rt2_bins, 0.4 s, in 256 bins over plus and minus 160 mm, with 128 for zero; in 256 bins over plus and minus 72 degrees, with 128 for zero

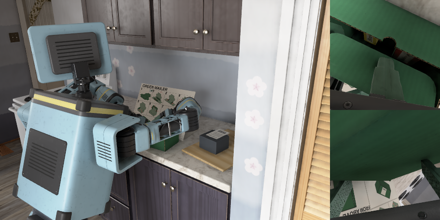R 596 -14 100, -18 76 -63, -77 29 57, 103. L 497 4 101, 70 -18 -69, -1 97 -26, 0. Base. Camera -639 -954 765, 76 55 -35, 58 -81 -3

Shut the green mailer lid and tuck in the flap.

0 125 128 123 127 118 129 16 124 128 121 128 128 128 255 128 128 128
